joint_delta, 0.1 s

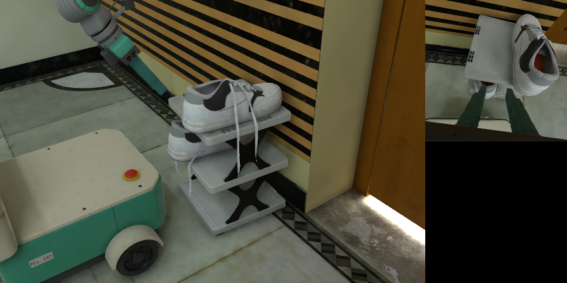R joints 133 -44 0 100 30 -75 37, 186 -54 420, 53 -14 -84, -10 -99 11, 40. Camera -215 -977 885, 43 72 -54, 84 -54 -5

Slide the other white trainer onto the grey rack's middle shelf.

R506460477583507502498500
